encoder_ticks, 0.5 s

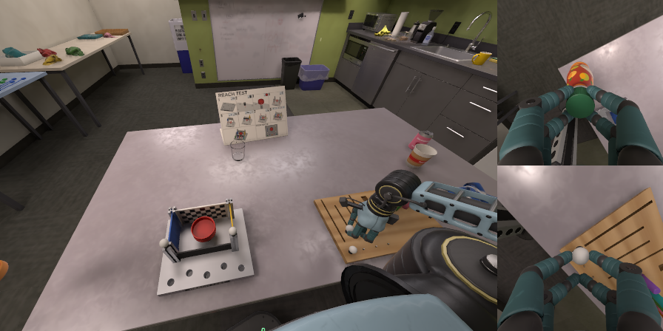R joints 83 128 -110 134 -106 68 -121, 207 -457 884, 0 -1 -100, 64 -77 1, 20, tips 18 -17 130, 19 19 131, -19 5 128, -19 -7 129. L joints 111 65 -92 71 -87 109 -36, 491 471 1146, 0 0 -100, 74 -67 0, 16, tips 19 16 130, 19 -16 130, -19 -13 130, -19 12 130. Torso joints 726. Base. Camera 126 -34 1429, 64 -31 -70, -43 -90 0
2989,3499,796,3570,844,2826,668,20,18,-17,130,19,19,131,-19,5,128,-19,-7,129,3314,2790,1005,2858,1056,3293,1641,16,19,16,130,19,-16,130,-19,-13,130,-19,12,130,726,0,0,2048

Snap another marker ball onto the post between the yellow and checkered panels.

3079,3216,823,3630,874,2944,1274,5,18,-7,127,19,3,126,-19,-4,124,-19,2,124,3316,2791,1005,2860,1056,3295,1642,0,17,-9,117,26,20,105,-11,15,113,-11,-17,113,727,0,0,2048
